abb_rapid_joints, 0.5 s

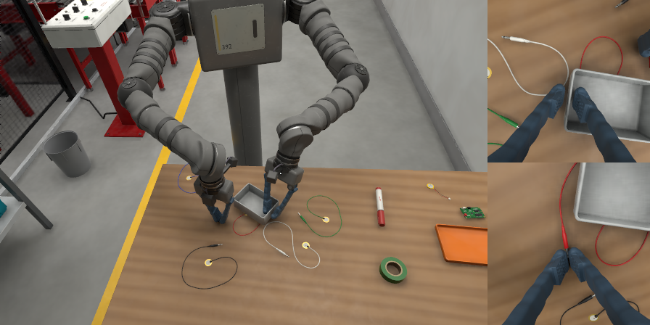R joints 79 21 -87 62 -131 102 -141, 659 -153 19, 0 0 -100, 50 87 0, 2. L joints 68 17 -72 74 88 -83 29, 675 0 31, 29 -31 -91, -73 -68 0, 13. Camera 1203 -97 806, -69 4 -72, 13 99 -7
T_ROB_R: MoveAbsJ [79.4,21.2,-86.7,61.8,-130.6,102.3,-141.2], vmax, fine, tool0;
T_ROB_R: g_MoveTo 2.0;
T_ROB_L: MoveAbsJ [68.3,17.4,-71.8,73.9,88.4,-82.7,29.1], vmax, fine, tool0;
T_ROB_L: g_MoveTo 12.9;

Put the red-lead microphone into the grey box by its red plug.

T_ROB_R: g_MoveTo 0.7;
T_ROB_L: MoveAbsJ [69.0,17.5,-71.7,74.3,89.1,-83.5,29.7], vmax, fine, tool0;
T_ROB_L: g_MoveTo 0.0;
